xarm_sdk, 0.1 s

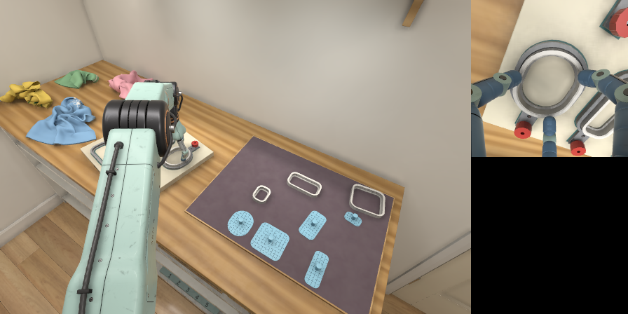R 527 428 886, -1 1 -100, 22 98 1, 75, tips 0 -45 146, 40 23 146, -39 23 146. Base. Camera 81 -90 1551, 60 34 -72, 53 -85 4
arm.set_servo_cartesian([526.9, 428.4, 886.1, 179.5, -0.9, 167.4])
arm.set_gripper_position(447)
arm.move_thumb(0.0, -44.9, 146.4)
arm.move_index(39.6, 22.8, 146.5)
arm.move_middle(-39.4, 22.8, 146.3)
base.move(0.0, 0.0, 0.0)

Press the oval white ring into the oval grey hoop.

arm.set_servo_cartesian([530.3, 433.2, 884.1, 179.9, 0.2, 169.2])
arm.set_gripper_position(454)
arm.move_thumb(0.0, -45.4, 145.8)
arm.move_index(39.5, 23.1, 146.5)
arm.move_middle(-39.8, 23.0, 146.3)
base.move(0.0, 0.1, 0.0)
